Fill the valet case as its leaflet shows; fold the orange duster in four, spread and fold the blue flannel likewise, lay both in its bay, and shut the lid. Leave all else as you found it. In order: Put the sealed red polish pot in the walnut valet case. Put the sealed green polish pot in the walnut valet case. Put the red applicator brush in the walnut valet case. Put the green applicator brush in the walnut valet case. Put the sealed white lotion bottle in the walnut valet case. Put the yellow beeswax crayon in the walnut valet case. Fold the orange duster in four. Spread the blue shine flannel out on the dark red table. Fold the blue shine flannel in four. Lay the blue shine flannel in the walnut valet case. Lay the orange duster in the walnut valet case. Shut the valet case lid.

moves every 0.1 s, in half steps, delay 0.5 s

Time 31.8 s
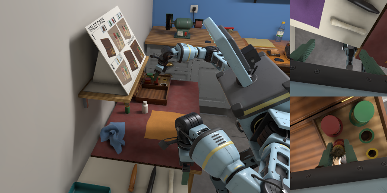C531 R521686623468594511533500595027e615640628 L540673408500600500506500600110e586634348

R500514500
R500518500
R500520500
R500518500
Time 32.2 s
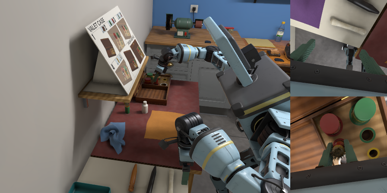C531 R521688623468594511533501595027e615640628 L540673408500600500506500600110e586634348

R500510500
hold
hold
R500500500500500500524
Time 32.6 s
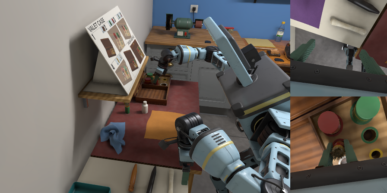C531 R521692623468594511533501595027e615641628 L540673408500600500506500600110e586634348

hold
hold
hold
R504498500
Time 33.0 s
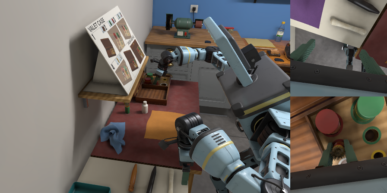C531 R521694623468594511533500595027e615641628 L540673408500600500506500600110e586634348

R514484495500502500500
R527468486500504502500
R544464465502508502500
R555468441502512502500
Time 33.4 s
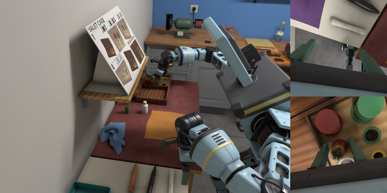C531 R521694623468594511533500595051e615641628 L540673408500600500506500600110e586634348

R535482420502514504500
R508492405502512504500
R492500398502512502500
R486502399502512502500e431486486 Le500500502
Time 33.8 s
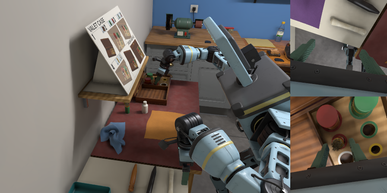C531 R527688619467594512536500593051e620641629 L540673409500600500506500600110e586634348

R486502399502510502500e421482483
R486500399502510502500e416482473
R484502399500512502500
R484502399500512502500
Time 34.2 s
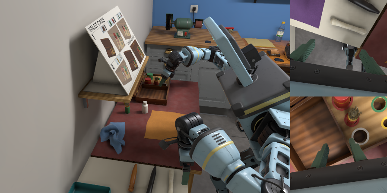C531 R531686600466592517545499590051e617640629 L540673408500600500506500600110e586634348

R484502399502510502500
R484500399502510502500
R484500399502510502500e408486431
R482502401502512504500e415484427
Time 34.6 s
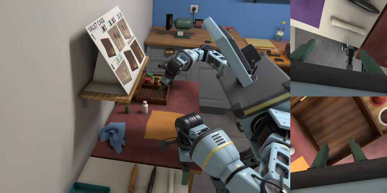C531 R528686581466592521551499586051e604637625 L540673408500600500506500600110e585634348

R472504403502514504500
R461508410502516504500
R445514419502520504500
R432514430502522506500
